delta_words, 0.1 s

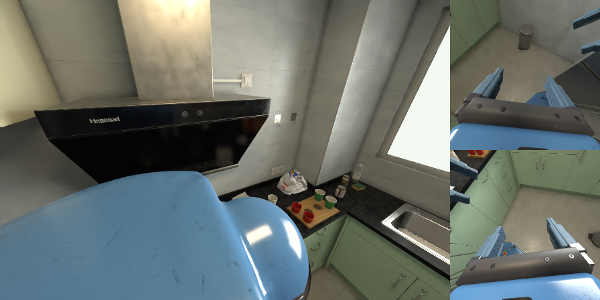R 326 698 -178, 47 64 61, 79 0 -61, 87. L 310 699 41, 55 65 -53, -69 0 -72, 87. Base. Head 86 24. Camera 957, 0 41 91, 100 0 0

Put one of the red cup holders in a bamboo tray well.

R right 0 L left 1 B529522529
